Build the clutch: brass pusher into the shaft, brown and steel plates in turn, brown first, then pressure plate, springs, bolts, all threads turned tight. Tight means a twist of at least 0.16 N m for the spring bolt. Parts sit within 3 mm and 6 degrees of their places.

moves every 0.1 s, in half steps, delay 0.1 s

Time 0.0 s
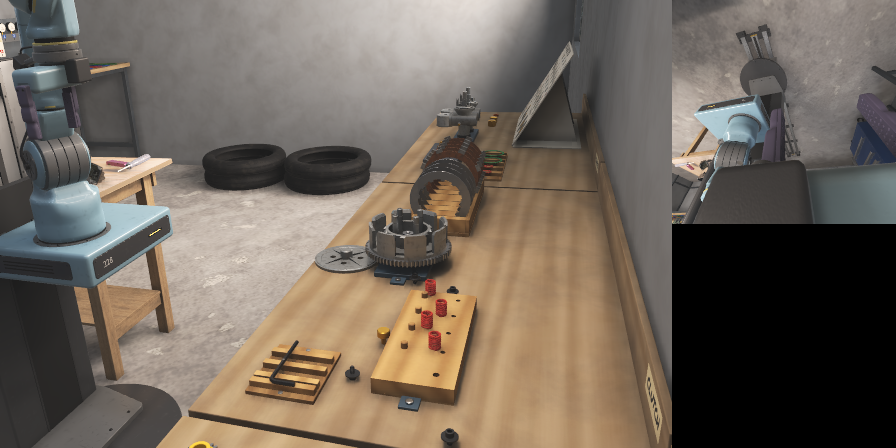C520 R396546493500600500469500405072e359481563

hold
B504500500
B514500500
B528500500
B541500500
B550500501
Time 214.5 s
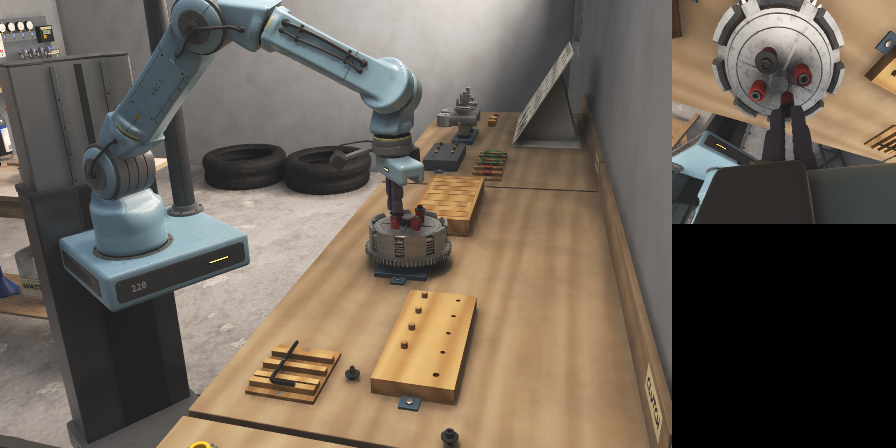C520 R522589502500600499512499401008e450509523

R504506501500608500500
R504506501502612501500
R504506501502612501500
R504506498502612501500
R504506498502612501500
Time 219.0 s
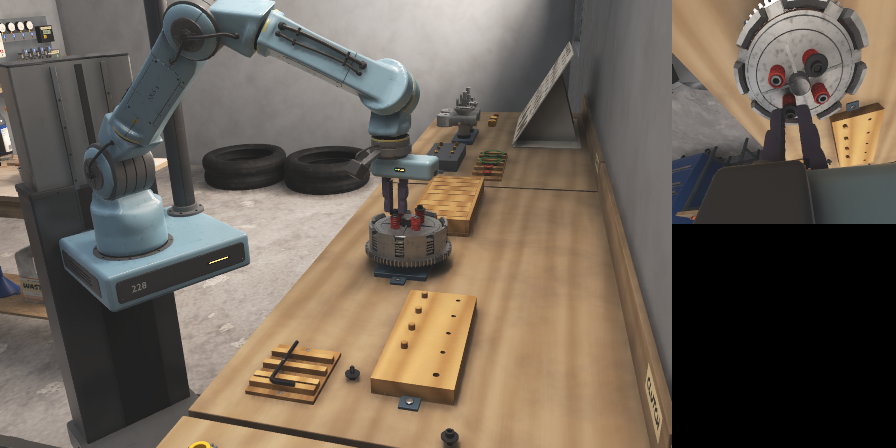C520 R521590501500600500596500472014e446511513

R502500494500398500500
R500500493501400498500
R504502495501400498500
R504502498500416500486
R503500500500458500500
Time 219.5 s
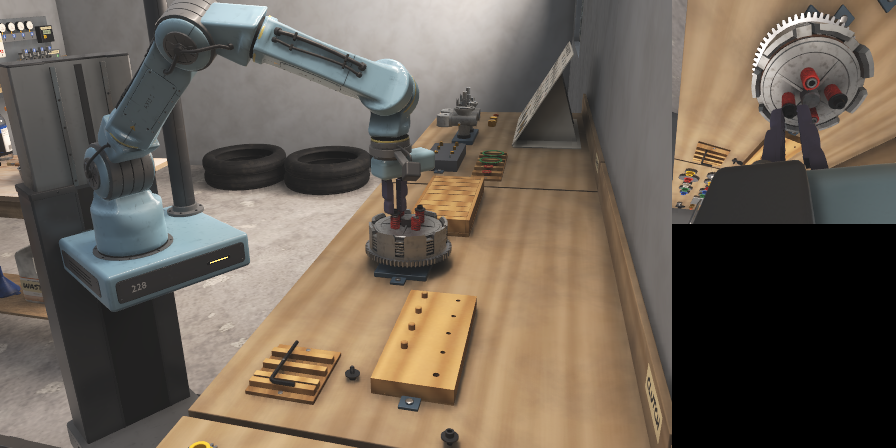C520 R521590500500600500578500562014e444515507

R502500501500488500500
hold
hold
hold
hold
R500500503500544500500
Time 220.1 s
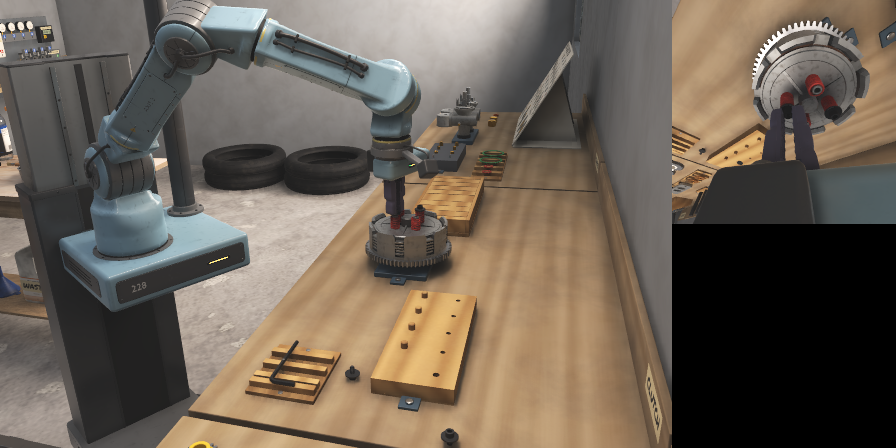C520 R522590500500600500570500571009e444515506

R499500504500588500500
R499500504500602500500
R499502504500602500500e504490518
R499502504500604500500
R502502504502604501500
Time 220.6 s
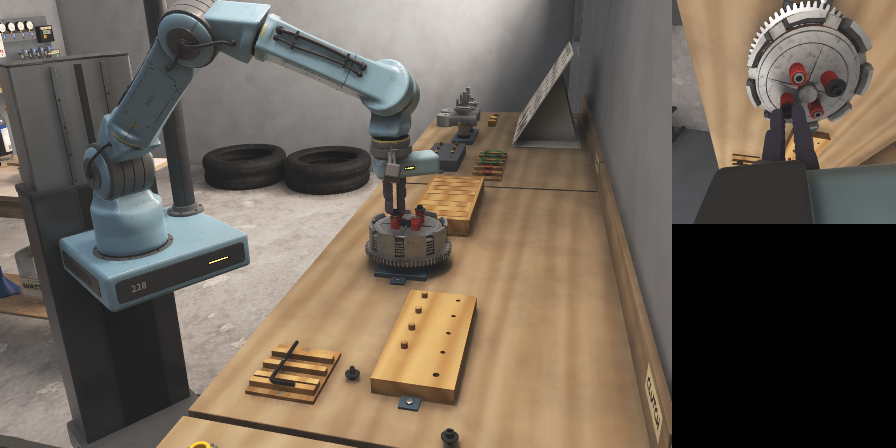C520 R521590501501600500600499497009e446512512

R502502504500606503500
R502502504499606502500
R503502502500606500500
R503502502502606501500
R503502502500606503500
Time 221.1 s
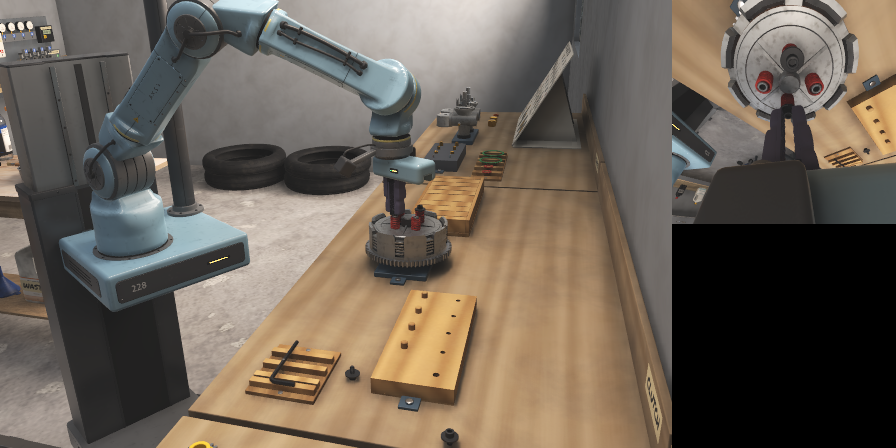C520 R522590502501600500551500414009e449510519

R504502501499608502500
R504502501500606500500
R504502501500608500500
R503502500502610501500
R503502500502610501500
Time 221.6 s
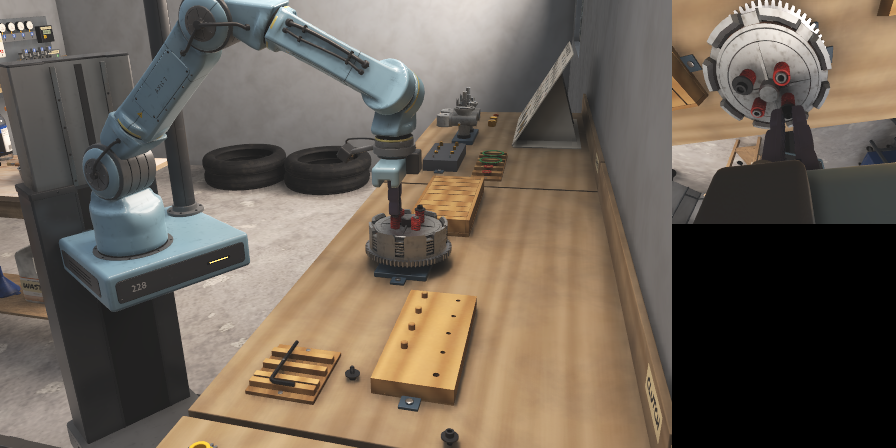C520 R523590502500600500452500412009e452509527

R502502497502612501500
R501502498502612501500
R501502498500612500500
R500502497500612500500
R500502497502612501500
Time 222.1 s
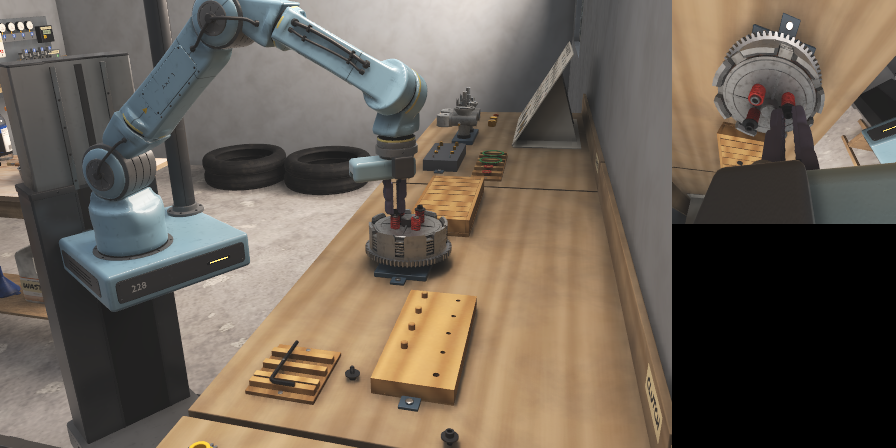C520 R524590501500600500400500499009e456510534

R500502497502612501500
R498502499500610500500
R497502498500612500500
R496502499500616500500e512506524
R496502499500618500500
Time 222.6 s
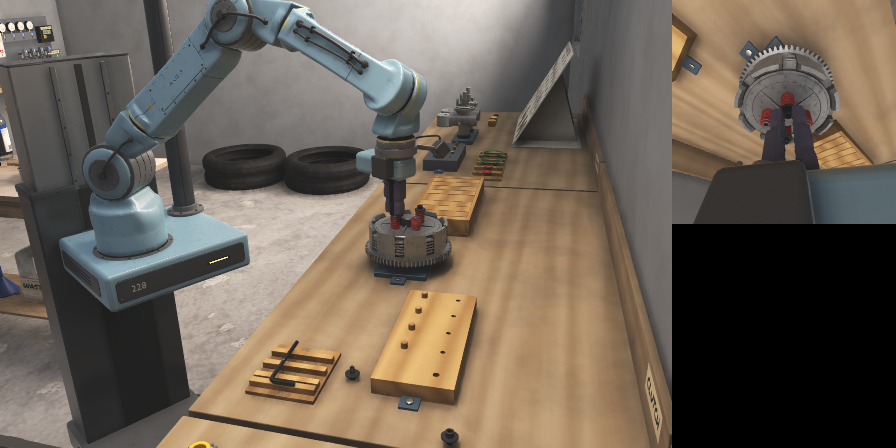C520 R523590500500600500452500588009e460512542

R497502500500618500500
R496502502500616500500
R496502502498616499500
R496502502498606499510
R497502500500564500505
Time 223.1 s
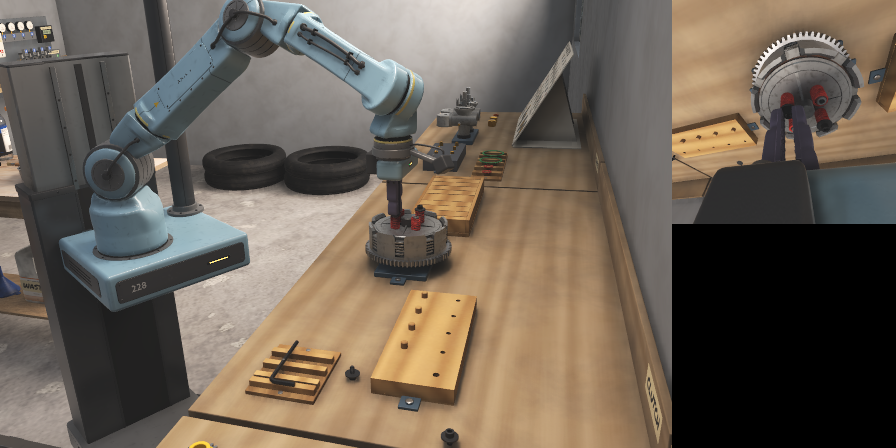C520 R522590500500600500557500582009e464515551

R498502499500508500500
R502500497500446500500
R504500495500402500500
R505500496500384500500
R506500499500382500500
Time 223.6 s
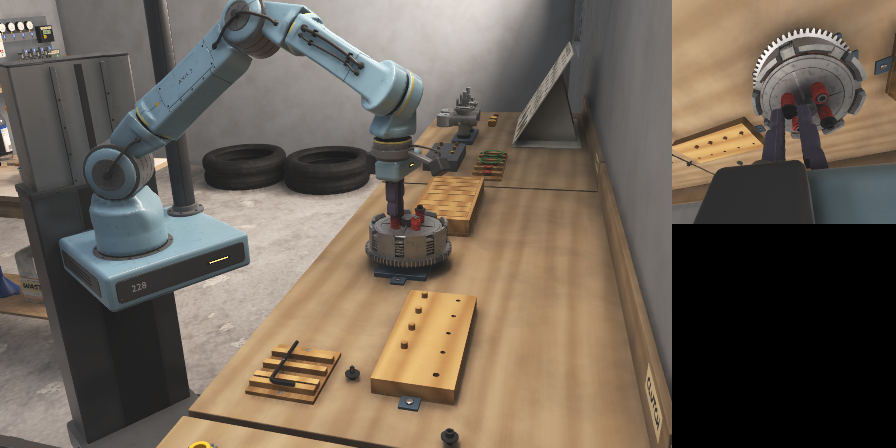C520 R522590499500600500528500596014e462513546

R507500500500384500500
R507500500500384500500
R506498502500386500500
R505498504500388500500
R504500505502388501500
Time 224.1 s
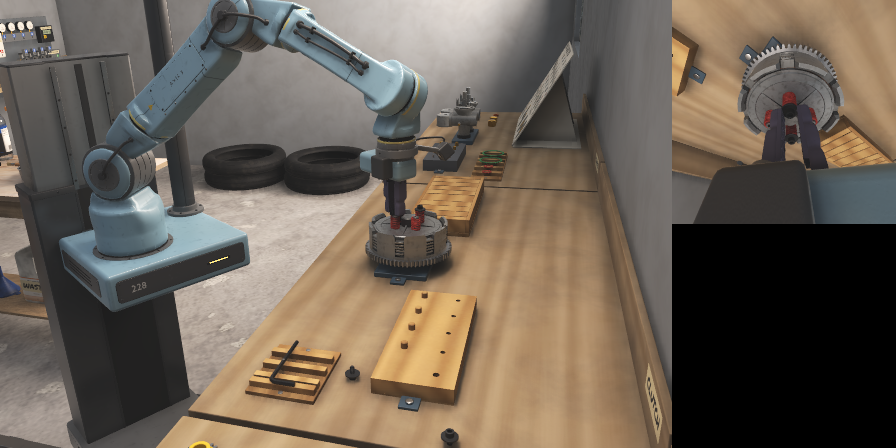C520 R524590500500600500427500568014e458511537

R502502507502388501500
R501500506500390500500
R500500507500388500500
R498500506500388500500
R498500506500388500500
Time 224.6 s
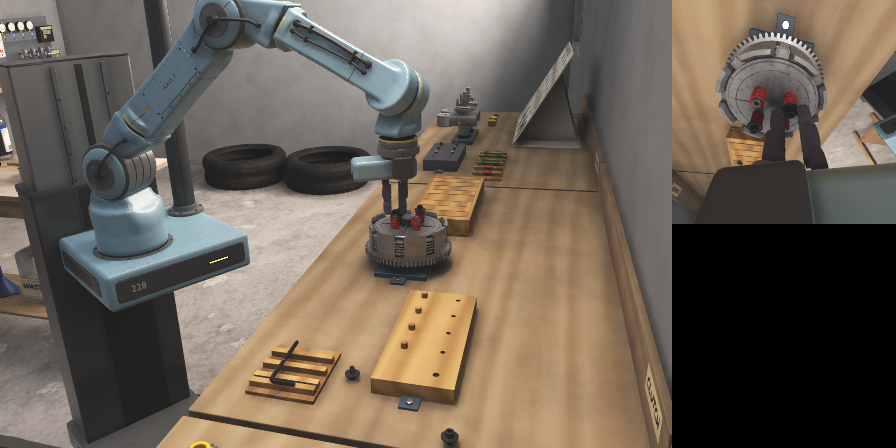C520 R524590501500600500405500468014e455510530

R496498505500390500500
R494500505500388500500
R493500502500390500500
R494500501501390498500
R494500501501388498500
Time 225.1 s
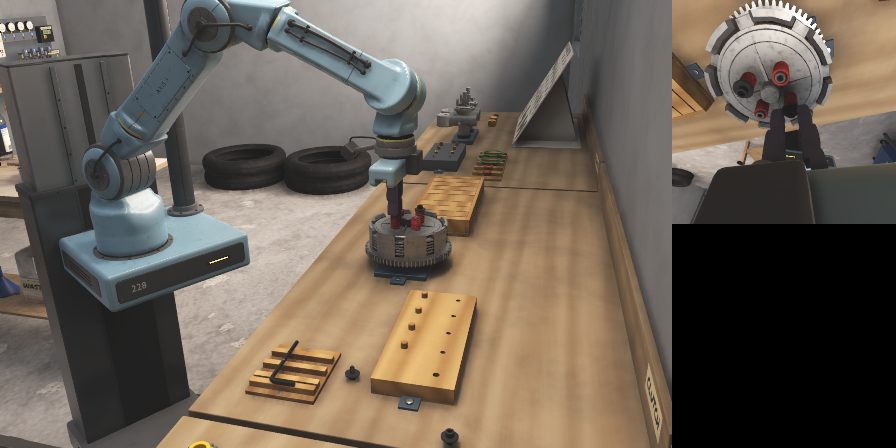C520 R523590502499600500482500402014e450510523

R493500500498392499500
R494500498498394499500
R495500496500394500500
R496500495500394500500
R496500495501394498500
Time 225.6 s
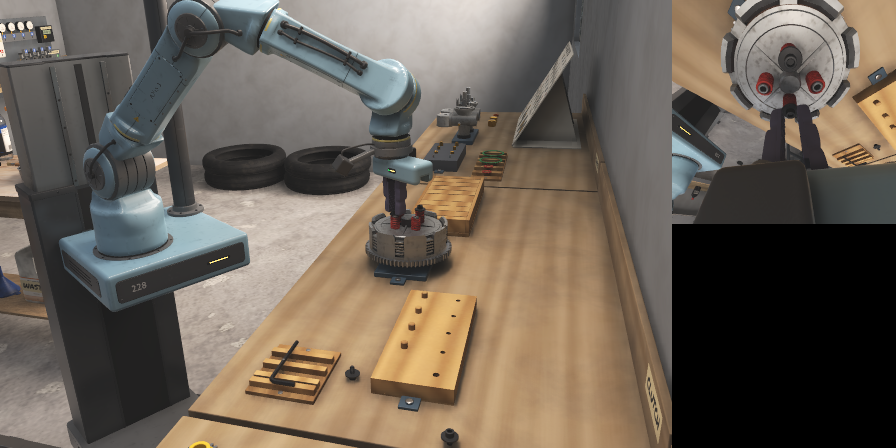C520 R521590502500600499576500435014e447510516

R496500495501394498500
R498500493500394500500
R502500494500396500500
R502500494500398500500
R504500495498398499500
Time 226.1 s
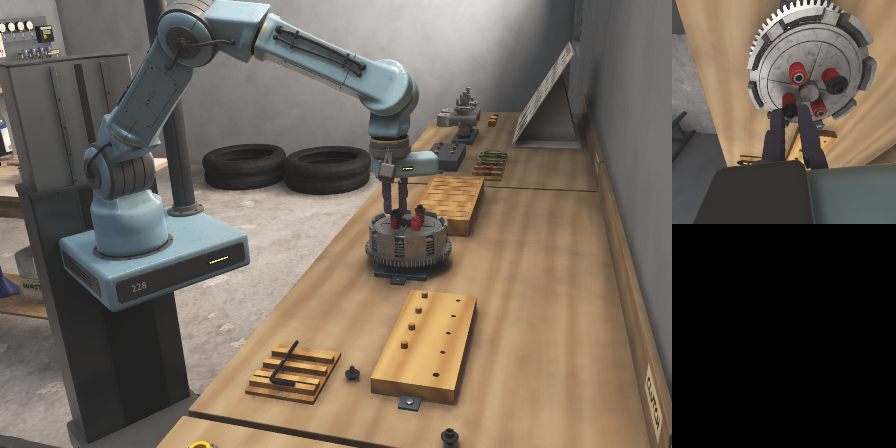C520 R521590500500600500596500528014e445513509

R504502498501414498486
R503502500500456500500
R502502501500486500500
hold
hold
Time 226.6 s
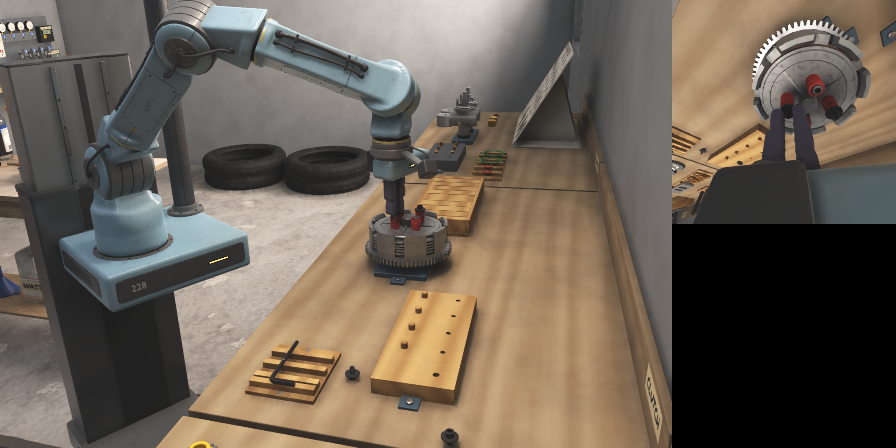C520 R522590500500600500570500571009e444515506

hold
hold
R500500503500544500500
R499500504500588500500
R499500504500602500500e504490515
R499500504502602501500
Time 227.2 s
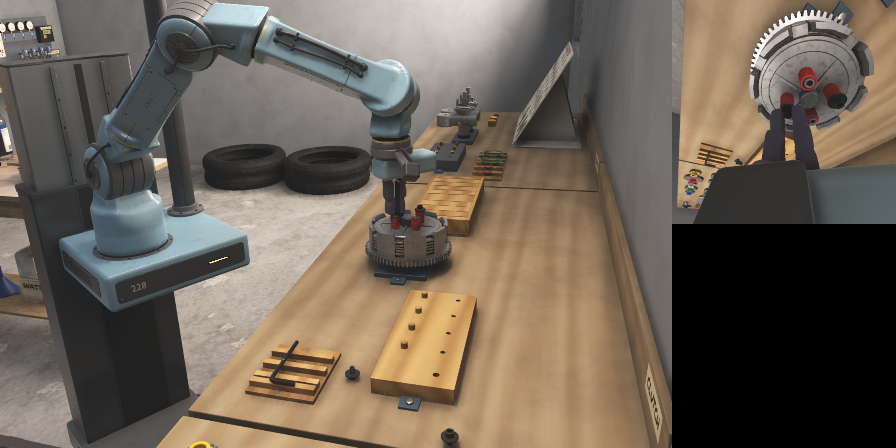C520 R521590500500600500596500526009e445513509

R501502506502604501500
R501502506500606500500
R502502504500606500500
R502502504499604502500
R502502504500606503500
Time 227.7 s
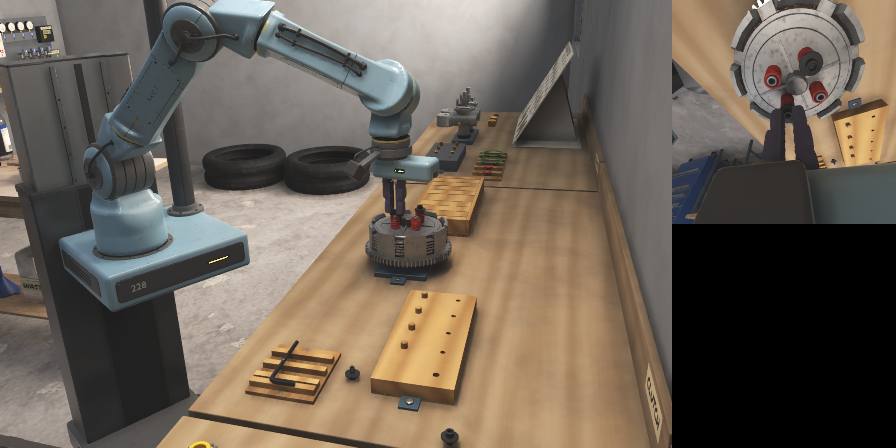C520 R522590501500600500574499433009e447511516

R503502502502606501500
R503502502500606500500
R504502501499608502500
R504502501502606501500
R504502501502608501500
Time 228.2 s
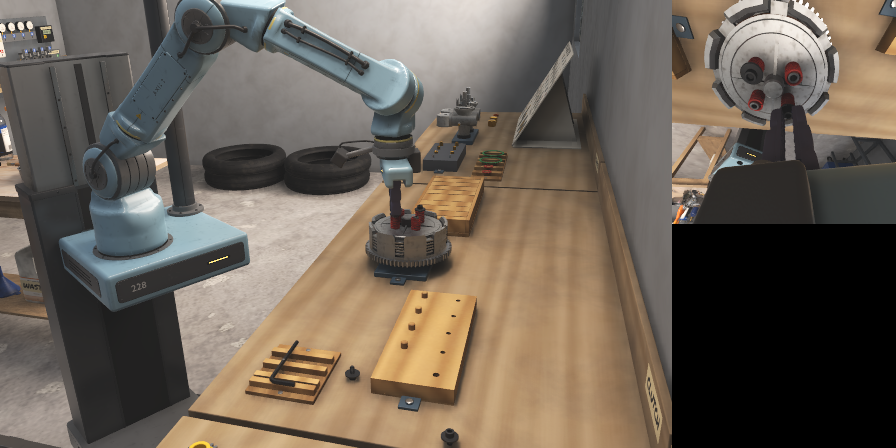C520 R523590502500600500481500402009e451509523

R503502500502610501500
R503502500500612500500
R504502498500612500500
R502502497502610501500
R501502498502612501500
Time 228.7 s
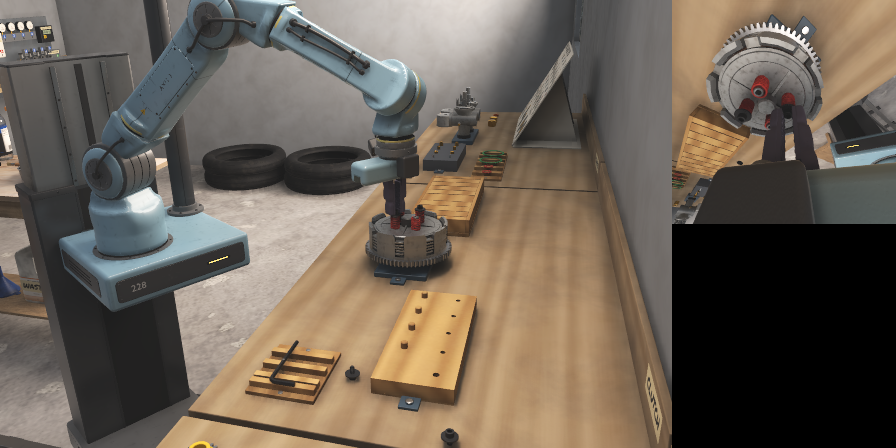C520 R524590501500600500405500468009e454510531

R500502497502612501500
R500502497500614500500
R500502497500612500500
R498502499500610500500
R497502498500612500500
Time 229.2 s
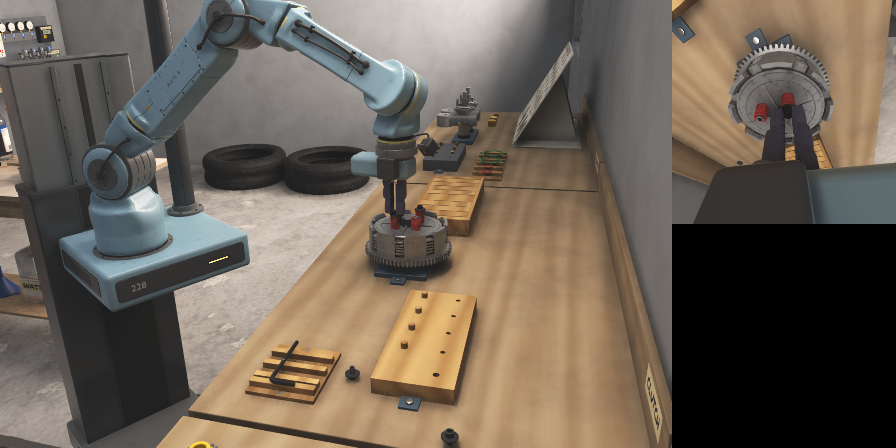C520 R523590500500600500427500568009e458511539

R496502499500614500500
R496502499500616500500
R497502500500618500500
R496502502500616500500
R496502502498616499500e512510531
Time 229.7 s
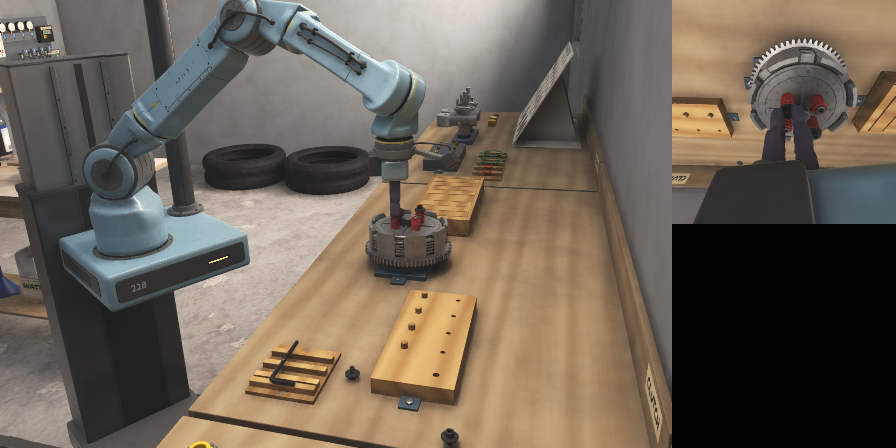C520 R522590500500600500528500596009e463514548

R496502502498606499510
R497502500500562500505
R498502499500508500500
R501500496500448500500
R504500495500402500500
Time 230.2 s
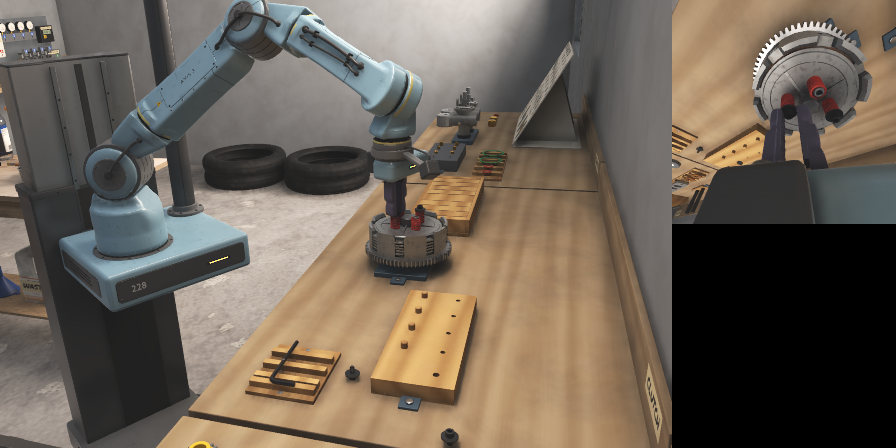C520 R522590500500600500557500582014e464515550

R505500496500386500500
R506498499500382500500
R507498500500382500500
R506500502502384501500
R506500502502384501500
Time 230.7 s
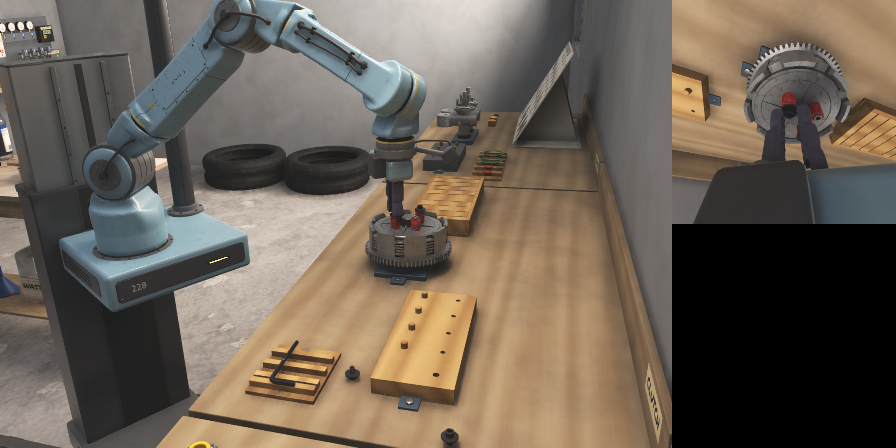C520 R523590499500600500452500588014e459512540

R505500504500386500500
R504500505500388500500
R502500507500390500500
R502500507500390500500
R500500507500388500500
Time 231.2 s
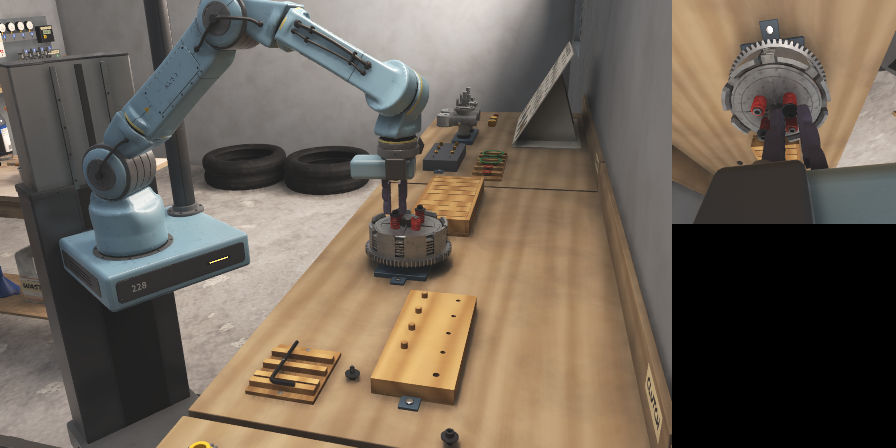C520 R524590501500600500400500500014e456510533

R498500506500388500500
R496500505500388500500
R496500505500390500500
R495500504500390500500
R493500502500388500500
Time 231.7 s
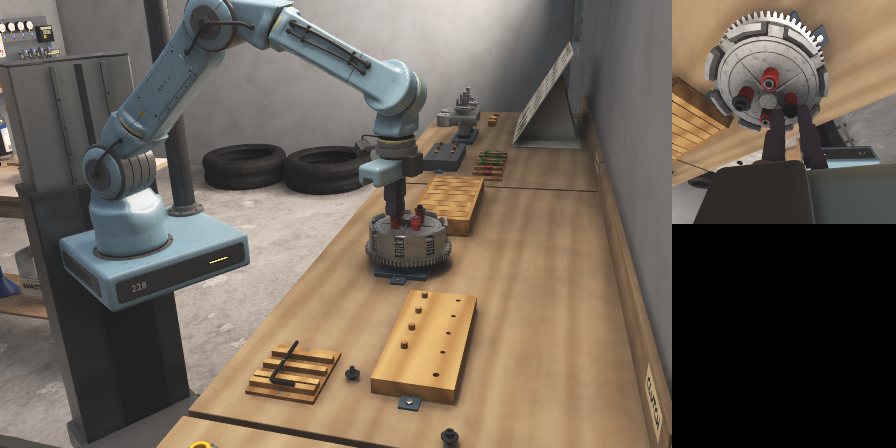C520 R523590502500600500452500412014e452510525

R494500501500392500500
R496500499500414500486
R497502498500458500500
R500502497
R500502500500500500500
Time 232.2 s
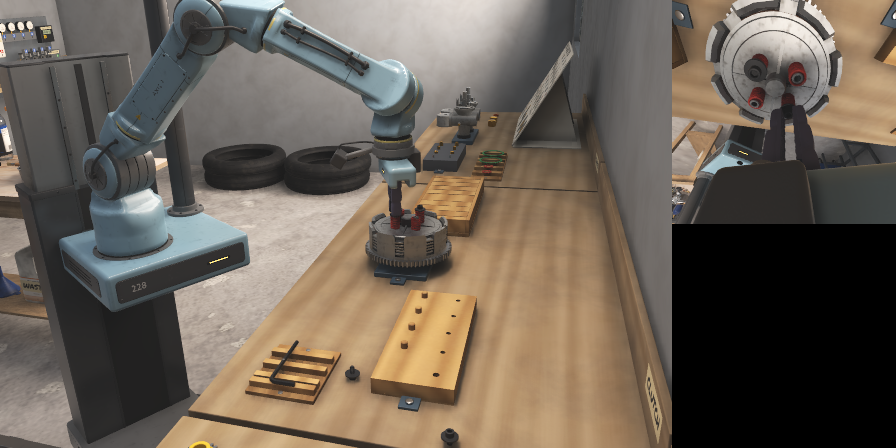C520 R522590502500600500511500401009e450510521

hold
hold
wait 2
R502502501500546500500
R504502501500592500500
R504502501502608501500
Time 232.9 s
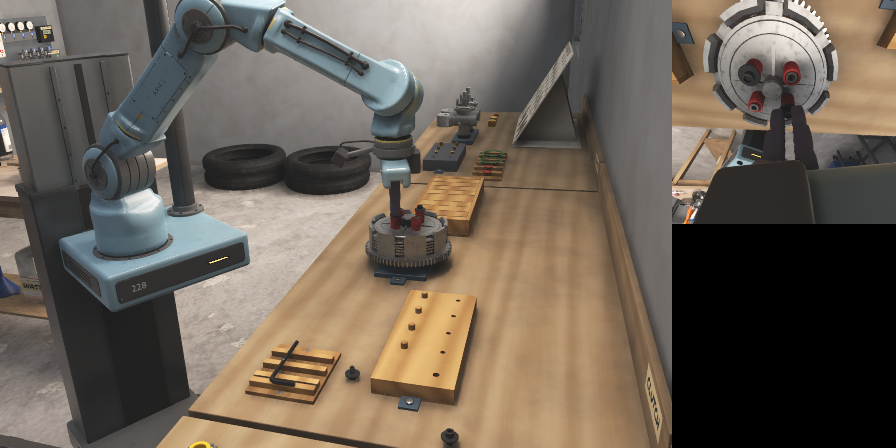C520 R523590502500600500478500403009e451510523

R504502501502610501500
R504502498500614500500
R504502498500614500500
R502502497502612501500
R502502497502610501500
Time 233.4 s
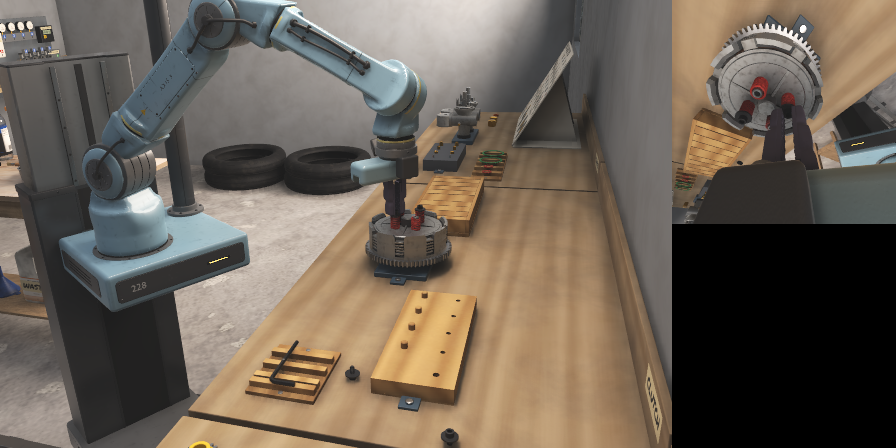C520 R524590501500600500404500473009e455510531

R500502497500610500500
R500502497500612500500
R500502497500612500500
R497502498500612500500
R497502498500614500500
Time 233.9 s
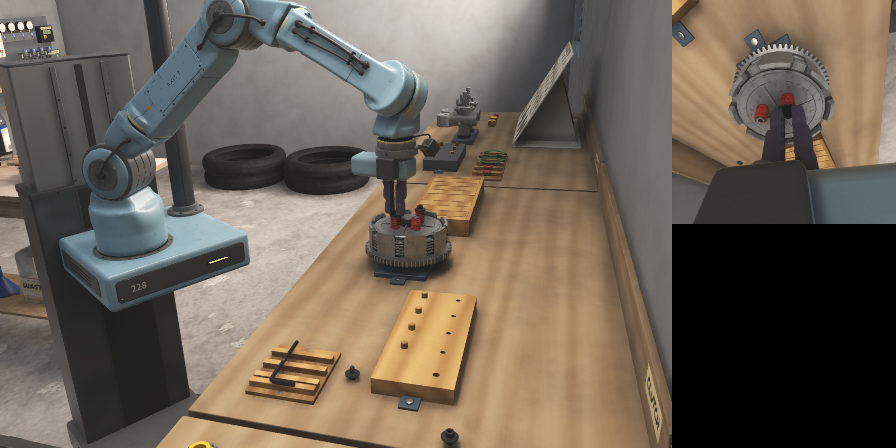C520 R523590500500600500429500570009e458511539

R497502498500616500500
R496502499500616500500
R494502501500620500500e513508530
R496502502500616500500
R496502502500616500500
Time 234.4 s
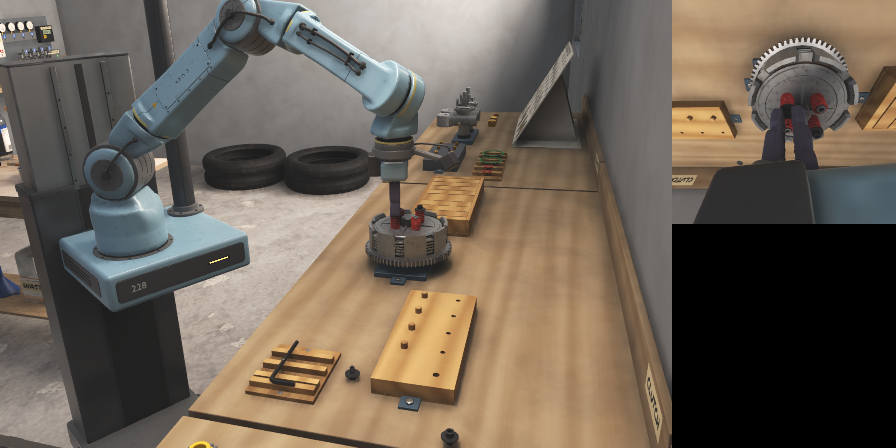C520 R522590500500600500533500595009e463514547

R496502502498598499518
R497502500498554499500
R498502499500496500500
R501500496500438500500
R504498495500398500500
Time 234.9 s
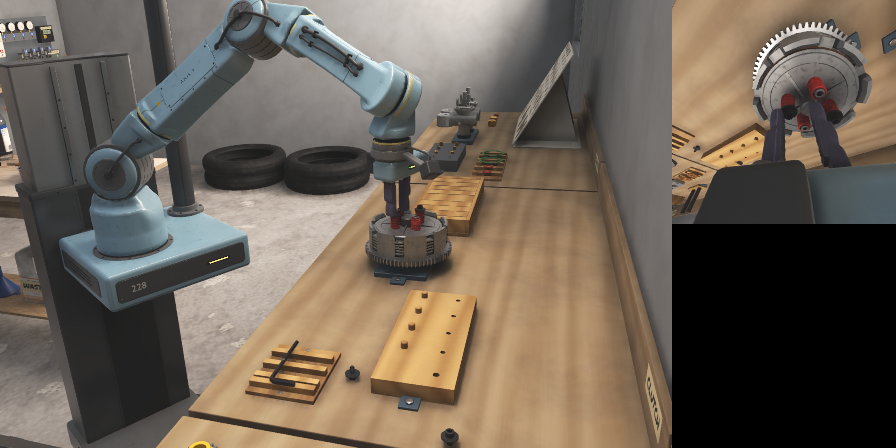C520 R522591500500600500555500584027e464514550

R506498495500384500500
R509500494500384500500
R510500497502384501500
R510500500502384501500
R512500501500384500500
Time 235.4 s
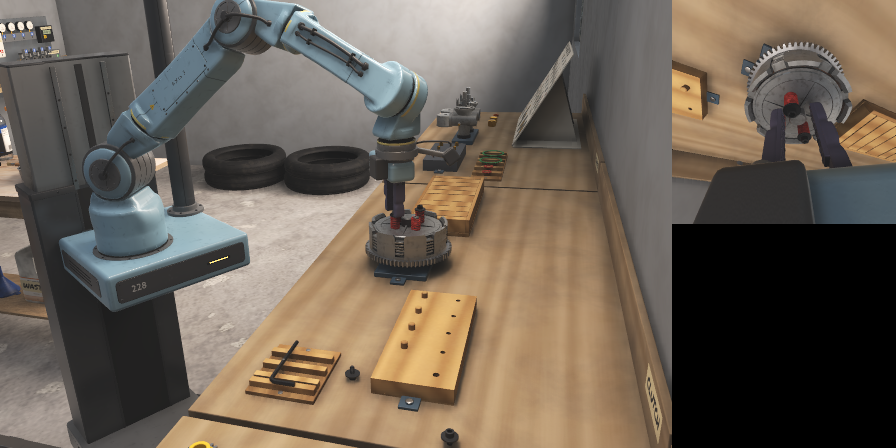C520 R524590499500600501449499586027e460512539

R509500504500384500500
R507500508500384500500
R504500511500382500500
R502502514500384500500
R499504514500386500500
